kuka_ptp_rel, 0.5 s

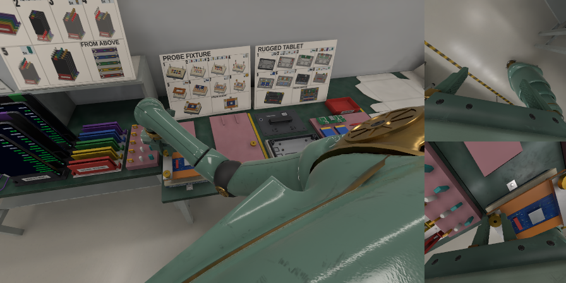R joints 34 -7 -13 80 54 -140 116, 500 -125 76, 1 0 -100, -73 -68 0, 24. L joints -3 112 -22 118 114 -62 40, 322 471 199, 0 0 -100, 0 -100 0, 110. Torso joints 370. Base. Head -38 53. Camera 113 -45 623, 47 -37 -80, -62 -79 0

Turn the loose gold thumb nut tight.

R: PTP_REL {A1 -0.66, A2 -5.42, A3 6.67, A4 -0.50, A5 -9.81, A6 1.73, A7 23.96}
R: GRIP(39.1)
L: PTP_REL {A1 -0.30, A2 -0.21, A3 0.24, A4 -0.16, A5 -0.11, A6 -0.08, A7 0.04}
